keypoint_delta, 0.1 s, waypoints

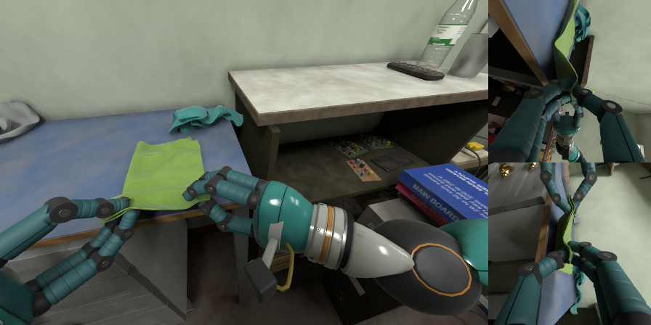R -62 190 158, -91 10 41, -4 -99 16, 0, tips 0 -8 146, 12 4 147, -12 3 147. L -157 188 124, 51 14 85, -4 -98 19, 0, tips 0 10 146, 12 -3 147, -12 -3 147. Base. Head 0 40. Camera 1054, 0 64 77, 100 0 0

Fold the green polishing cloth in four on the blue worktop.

R493476514505527494504529501t500522487i500483491m500483491 L496472518497532497499530490t500476487i500519490m500517491 E502497
